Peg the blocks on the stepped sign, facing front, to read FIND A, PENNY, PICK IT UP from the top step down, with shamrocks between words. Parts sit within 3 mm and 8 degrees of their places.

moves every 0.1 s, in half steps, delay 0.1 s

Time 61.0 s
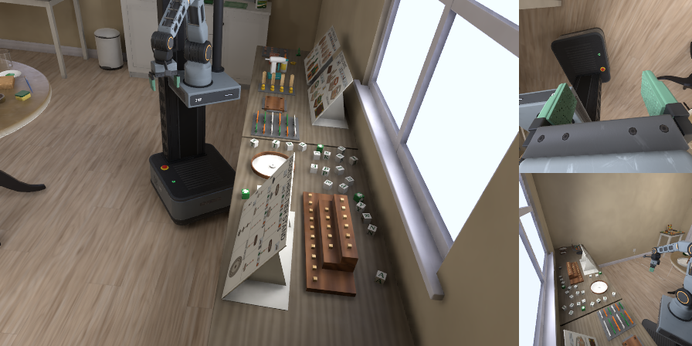C536 R413681638500600499414499449094e433593710

hold
R500496500
R500486500e500486500
R500470500e500468498
R500458500e500458500
R500452500e501458504
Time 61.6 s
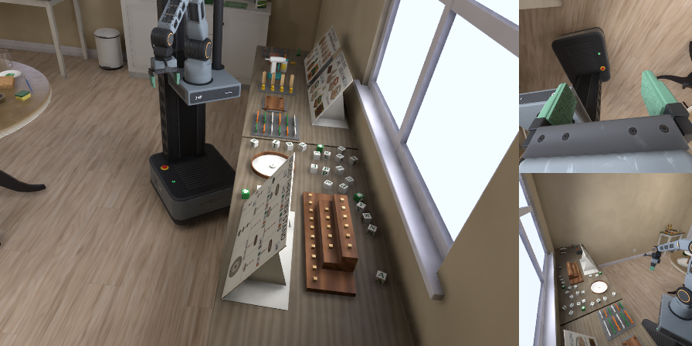C536 R413676638500600499414499449094e433590711

R500452500e501460504
R500458500e500460502
R500458500e500460500
R500458500e500460500
R500462500e500460498
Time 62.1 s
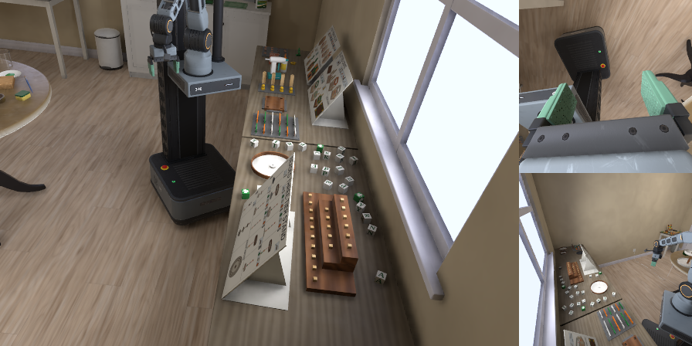C536 R413664638500600499414499449094e434579711

R500462500e500460498
R500460500e500460500
R500460500e500460500
R500464500e500460498
R500472500e499460494
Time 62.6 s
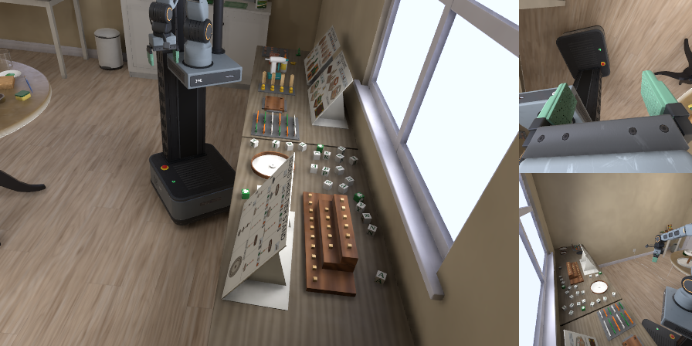C536 R413652638500600499414499449094e434567711

R500486500e499476494
hold
R500500500
hold
hold
hold
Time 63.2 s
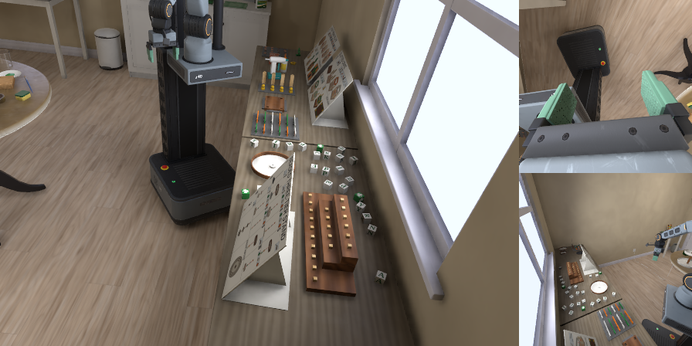C536 R412650638500600499414499449094e433562710

B498500495
B495500482
B490500464
R498498500 B485501449
B482501438
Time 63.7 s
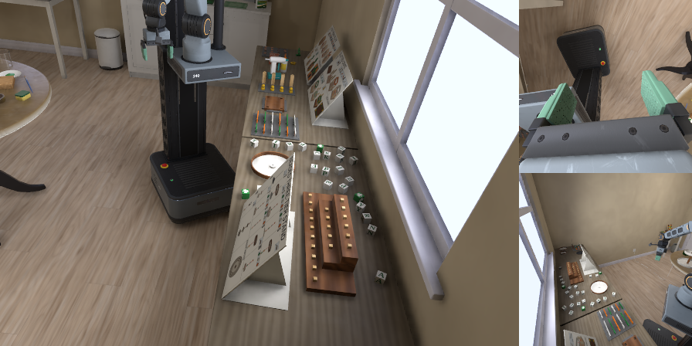C536 R404650642499600500410499456094e431562712

B481501435
R500500500 B482501437
B483501443
B486501454
B491500470
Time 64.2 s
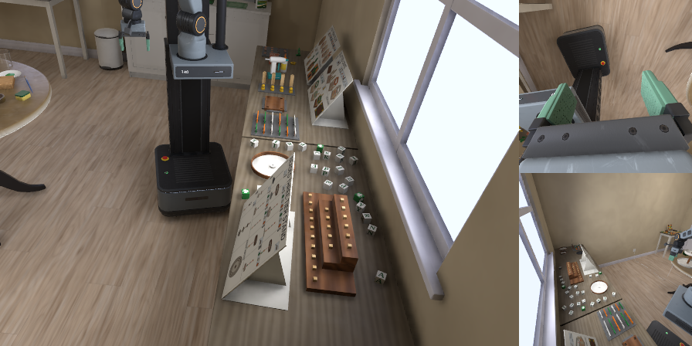C536 R379649659499600500403499476094e420562722

B496500487
R503500497 B502500493
B510500486
B517500473
R497502497 B524499460
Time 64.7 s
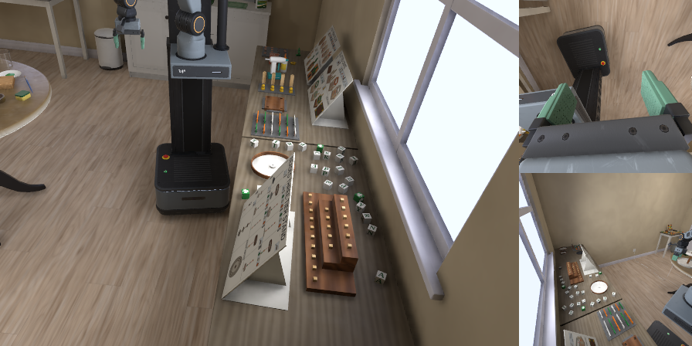C536 R372649663499600499401499484094e418562723

B530499449
B535498440
B539498434
B542497429
B544497426
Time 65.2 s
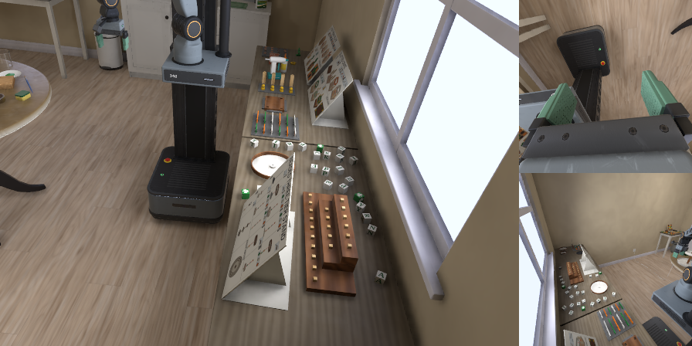C536 R355649658499600500400499506094e413562708

B545497425
B545497426
B543497427
B541497432
B537498440
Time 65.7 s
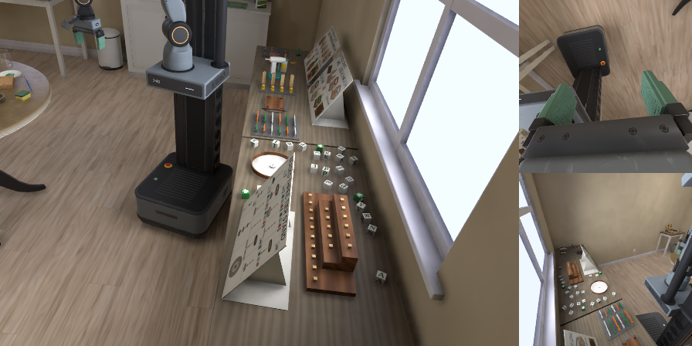C536 R331650658499600500406499534094e402562689

B532498449
B526499458
B519499468
B512499480
R502498501 B505499491
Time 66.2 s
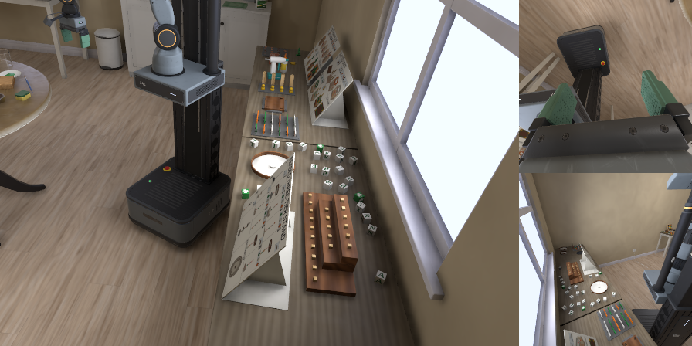C536 R318650660499600500413499549094e392562678

R502498500 B503499502
B506500509
B510500515
B515500521
B519500528
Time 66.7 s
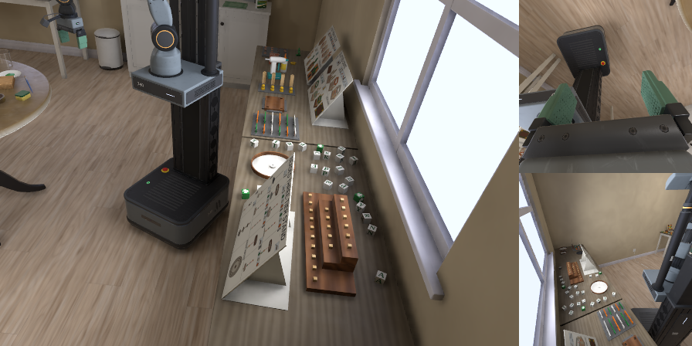C536 R317649655499600500412499548094e390562675

B523500535
B528501541
R501500498 B532501547
B536501552
B540502557
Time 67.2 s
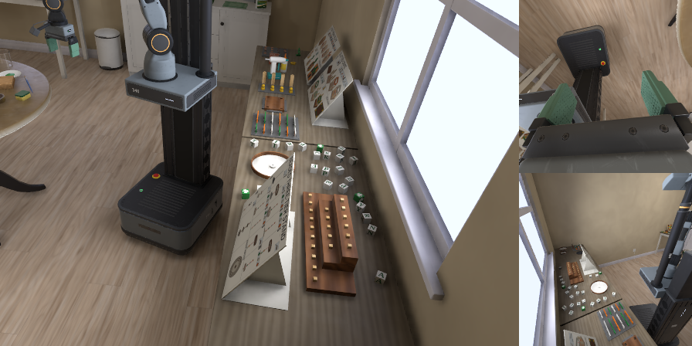C536 R317649627499600500406499535094e387562659

B543502563
B546503566
B549503570
B551504573
B554504576
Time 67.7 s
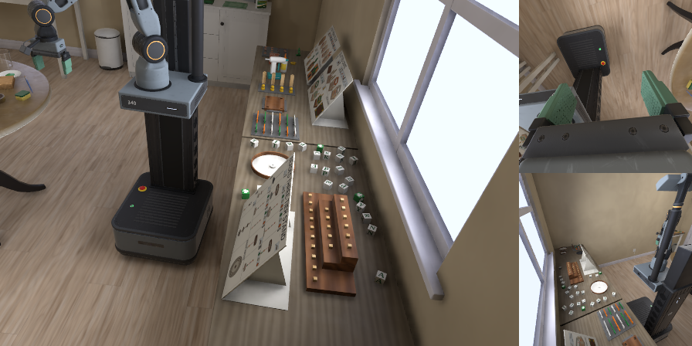C536 R326649583499600500401499511094e386562631

B556505578
R501500498 B557505580
B558505580
B560505581
B560505582
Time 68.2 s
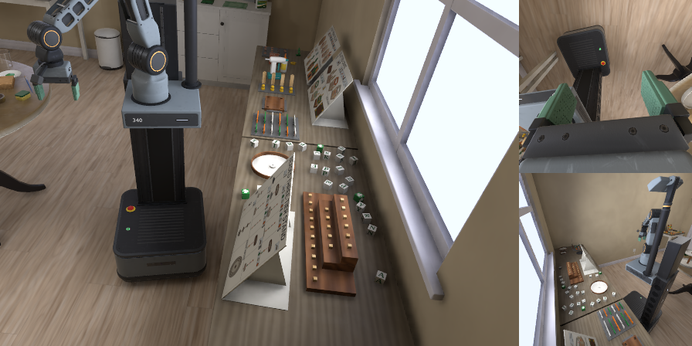C536 R353649531499600500402499480094e394562597

B560505582
B560505581
B560505581
B560505580
B558505578
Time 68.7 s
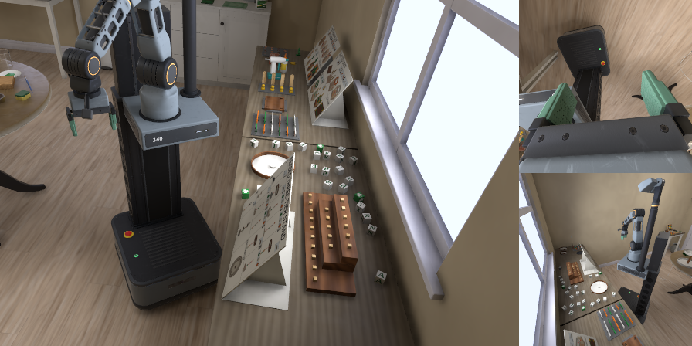C536 R396649489500600499413499450094e415562564

B556505576
B554505574
B553505570
B551504566
B548504562
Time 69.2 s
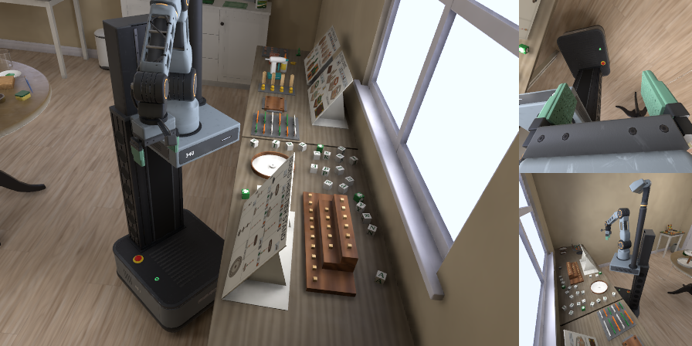C536 R441649465500600499430499429094e442562541

B544504560
B541503555
R498500500 B538503548
B534503544
B530502538
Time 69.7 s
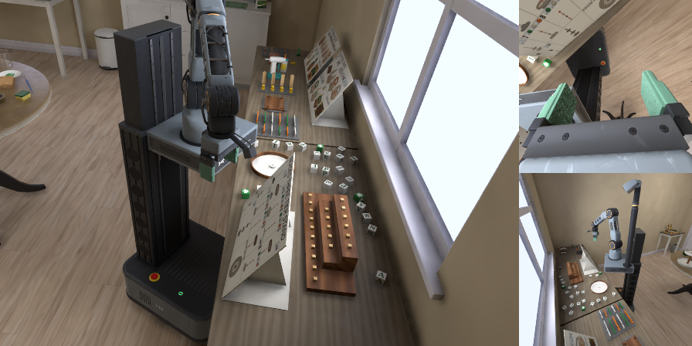C536 R488649455500600499450499413094e467562529

B526502530
B522502524
R498500500 B517501519
B513501513
B509501510
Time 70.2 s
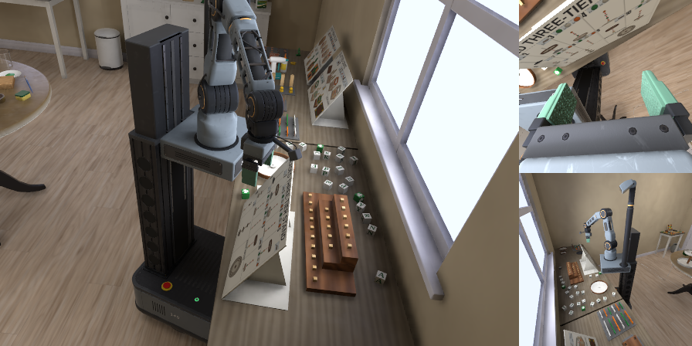C536 R510649454500600499461499408094e483562525

hold
hold
hold
hold
R502500501500500500460 B500500500
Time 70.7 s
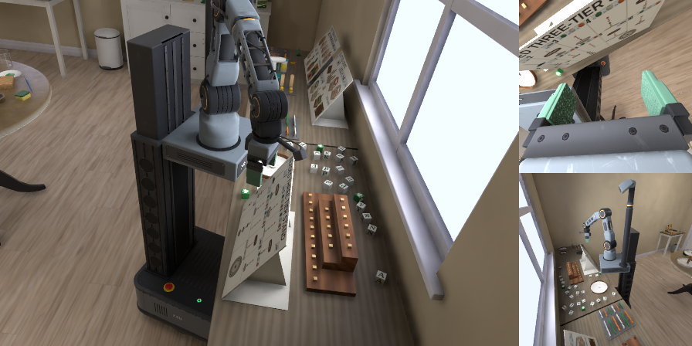C536 R512649454500600499461499408094e485562524

R511500512500500500460
R525500527500498500460
R547510548500494500500
R564520567500490500460
R577528578500482500460
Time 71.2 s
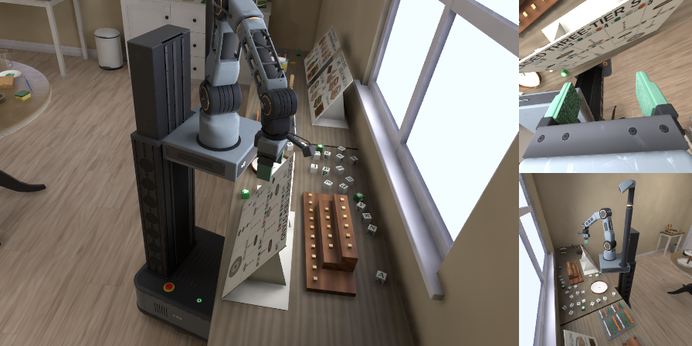C536 R518650460500600499463499407080e485561527

R581532585500474500465
R581536587502468500500
R583538587502462500500
R583538585501460498500
R579540588501460498500
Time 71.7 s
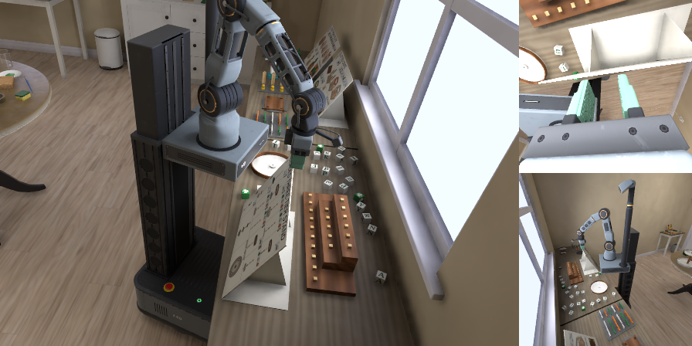C536 R542660485499600499492499400036e490562530

R574544591502458500500
R570546592502458500500
R568550592502458500500
R562552594501460498500
R557556597501460498500
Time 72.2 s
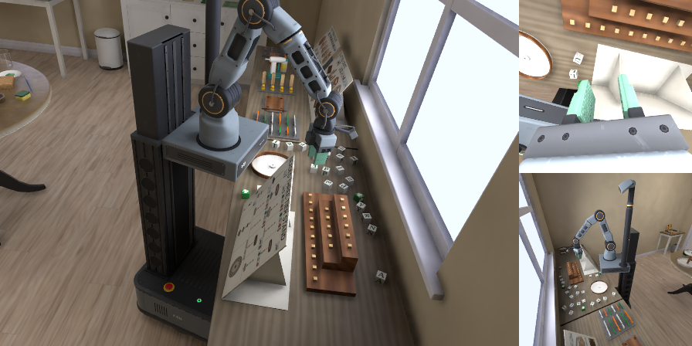C536 R560672507499600500527500404036e504565530

R551558599502458500500
R547562598502458500500
R543564599501458498500
R539564600501458498500
R537564600500460500500
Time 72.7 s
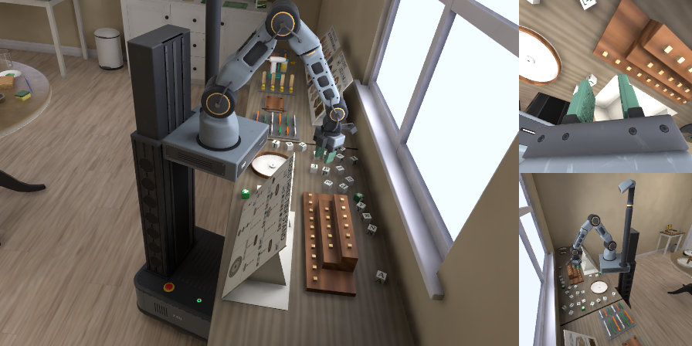C536 R575690536500600500565500424036e522573538

R536566598500460500500
R536568598502460500500
R536570596502464500500
R535572592502470500500
R533574585501478498500
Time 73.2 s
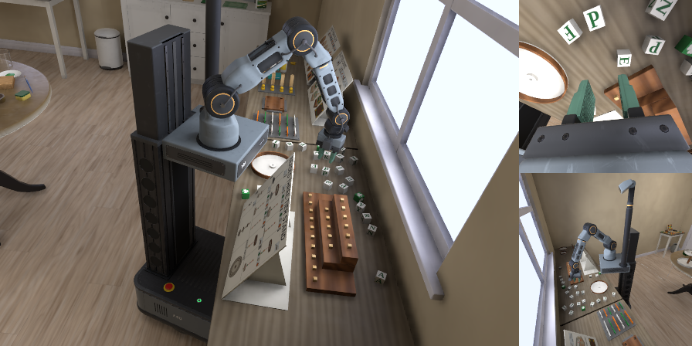C536 R584706561499600499586500449036e537588552

R528574571501486498500
R517560545
R508542523502498500500
R504522507
hold
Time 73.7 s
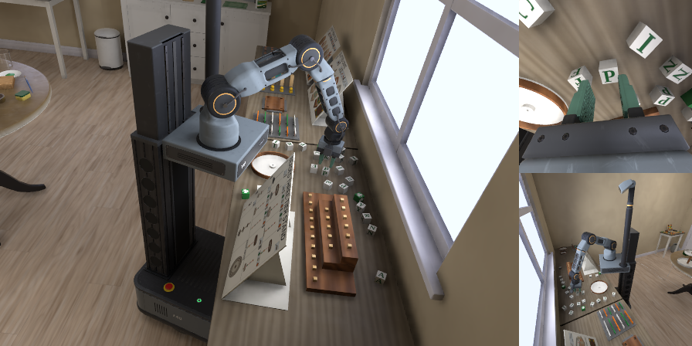C536 R591723577499600500591501460036e546604562

hold
hold
R503506497
R505512497
R505514495
R503514495
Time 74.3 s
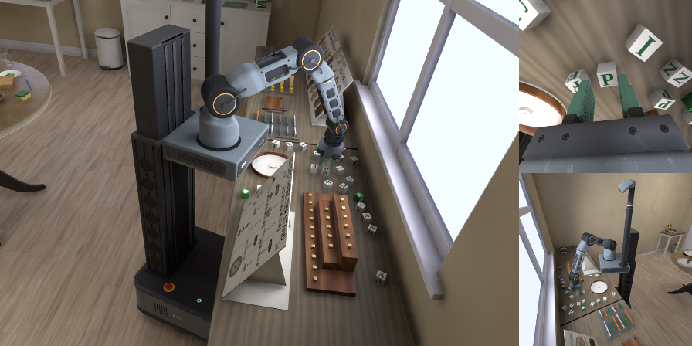C536 R592725576500600500591500460036e547606562

R501518498
R502522500
R500524500
R500524500500500500483
R500518500
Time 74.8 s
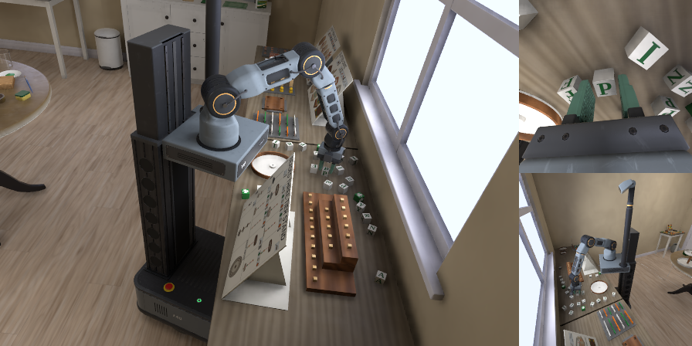C536 R592730576500600500591500460036e549610563

R500508500
hold
hold
hold
hold
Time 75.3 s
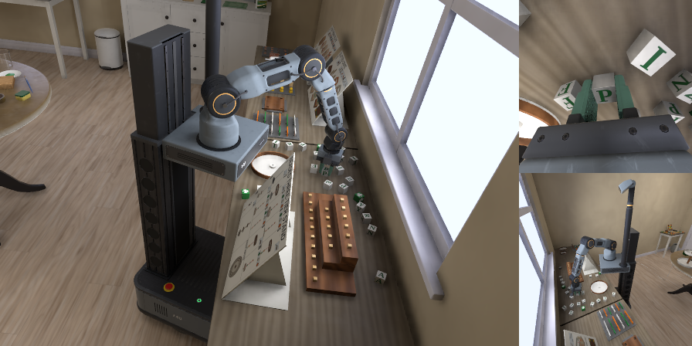C536 R592733576500600500591500460027e549612563

hold
R499486496
R495468489500506500500
R483454465500526500500
R468452438498548500500
R459460417498570500500
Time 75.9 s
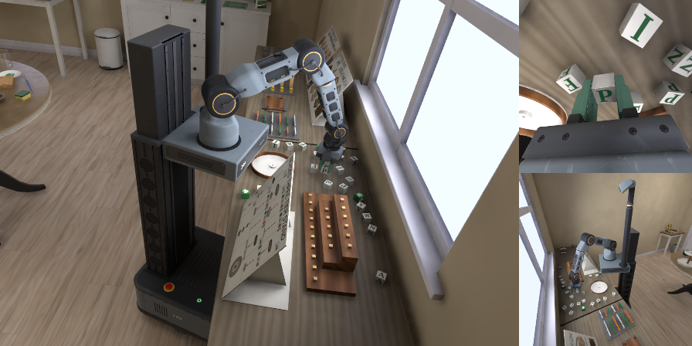C536 R590727572500600500588500452027e547606560

R454470404500586500500
R451478401500592500500
R451482401498592500500
R452488405499582502500
R456494412499568502500
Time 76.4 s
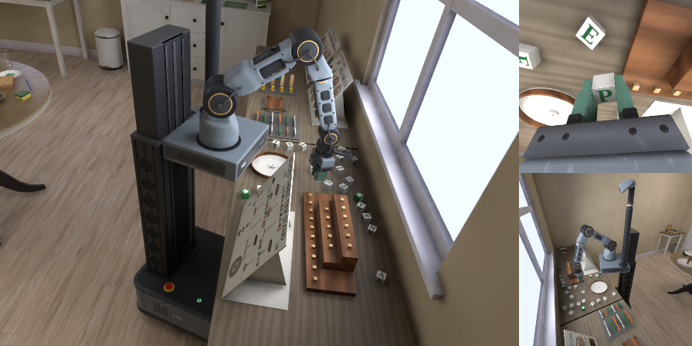C536 R577719547501600500527500404027e542593545

R467500434498542500500
R482506459500516500500
R491504482500504500500
hold
R500500500
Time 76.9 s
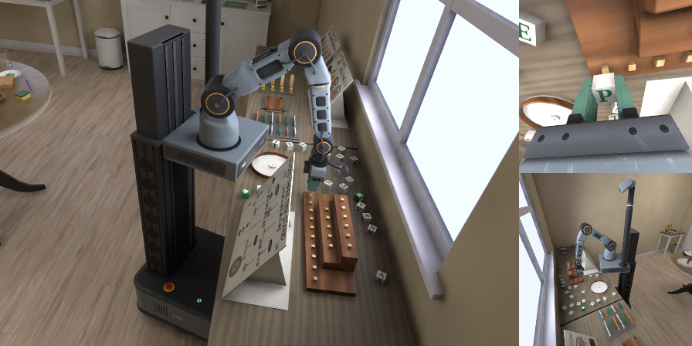C536 R569719531500600500492500400027e540590535

hold
R500502500
R498514500
R498526500
R498530500500498500500
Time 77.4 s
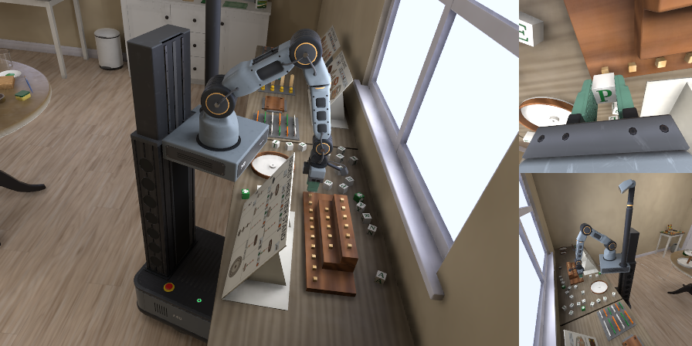C536 R569721531500600500493500400027e541591535

R500526500
R500522500
R500518500
R500516500
R500516500
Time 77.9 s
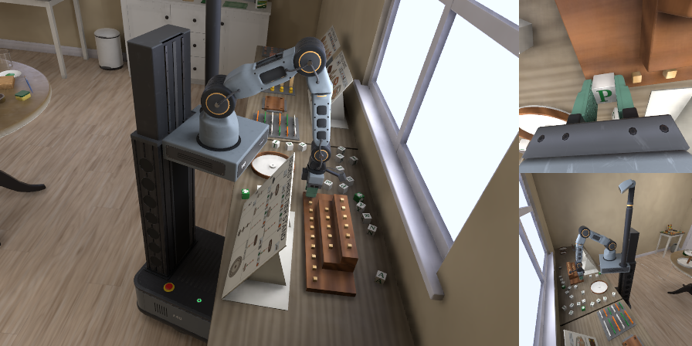C536 R569727531500600500493500400027e545597534

hold
hold
R500502500500500500510
R500502500500500500506
hold
R500500500
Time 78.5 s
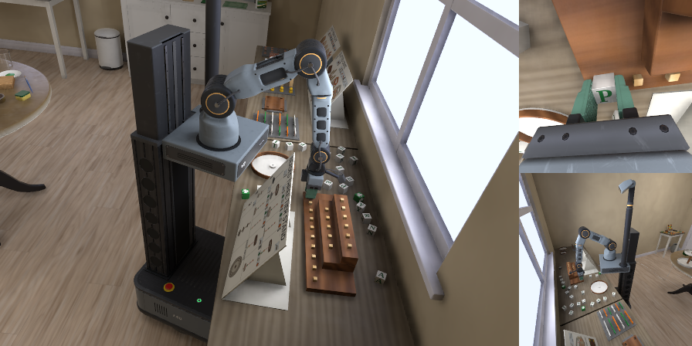C536 R569729531500600500493500400032e546598534

hold
hold
R500500500
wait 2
R500478500
R501458504500500500511
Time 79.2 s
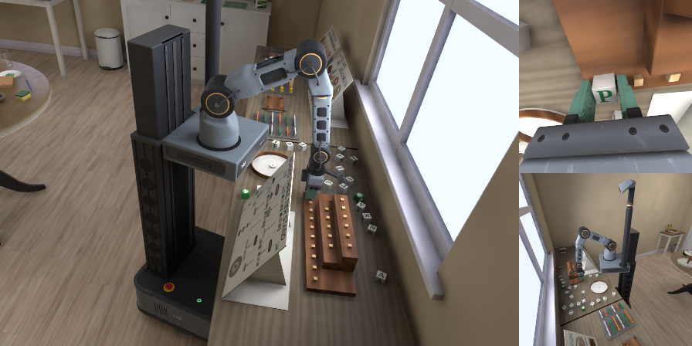C536 R569729532500600500493500400033e546598534

R499462531500498500500
R499478562500492500500
R501490595500478500500
R499496620500464500500
R497500630500454500500
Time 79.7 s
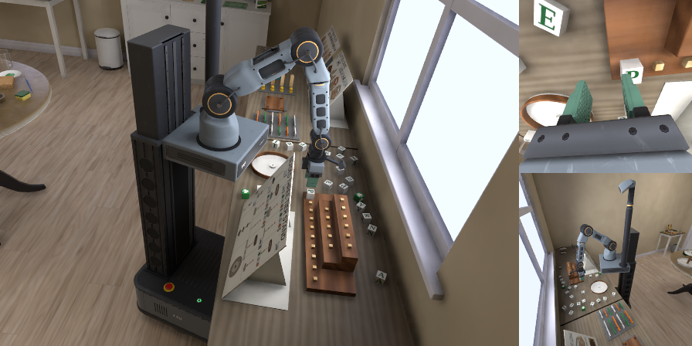C536 R569721544500600500502500400044e542592544

R491502632500448500500
R480502628500444500500
R469504627502444501500
R459504625502444501500
R447502620502446500500
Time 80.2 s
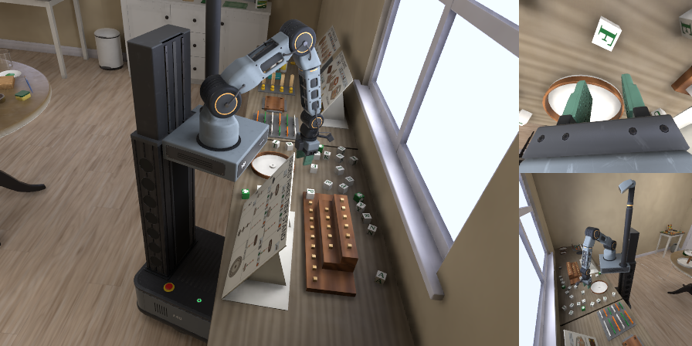C536 R565721580500600499549499413044e537594568

R436502615502446500500
R430504610500446502500
R429508604500456502500
R433510595502468500500
R451512570502482500500
